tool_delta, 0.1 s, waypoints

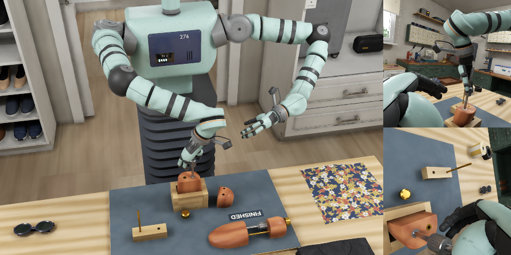R -11 953 1012, 7 89 45, -82 31 -49, 33, tips 13 16 104, 20 63 105, 5 62 105. L 173 920 1143, -87 48 5, 21 28 94, 81, tips 13 10 103, 18 -89 104, 3 -89 105. Base. Camera 1153, -1 62 78, 100 1 0

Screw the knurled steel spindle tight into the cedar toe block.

R499499501473476437501t500500500i500500500m500499500 L499500500500500500500 B500501500
